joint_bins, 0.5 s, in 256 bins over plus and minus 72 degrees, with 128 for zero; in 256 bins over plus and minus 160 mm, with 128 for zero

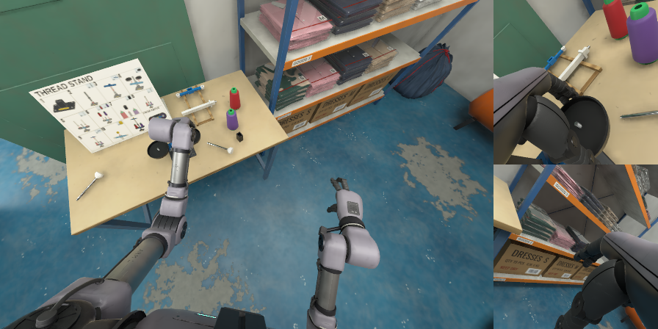R joints -22 1 137 -5 -53 4, 408 -290 119, 42 -6 -90, 90 -5 43, 96, tips 15 -12 123, 26 105 124, 5 106 125, -11 40 66, -27 38 59. L joints 23 6 97 -1 -83 13, 587 326 106, 1 -2 -100, -97 -23 0, 89, tips 15 5 125, 25 -99 126, 5 -100 125, -12 -43 55, -28 -40 51. Torso joints 369. Base. Head 9 67. Camera 218 9 739, 39 6 -92, 16 -99 0

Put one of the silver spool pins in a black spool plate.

128 128 128 128 128 128 255 128 128 128 128 128 128 128 128 128 128 128 128 128 128 128 128 128 128 128 128 128 255 128 131 127 128 125 127 128 126 128 128 129 132 129 130 133 128 128 128 128 128 128
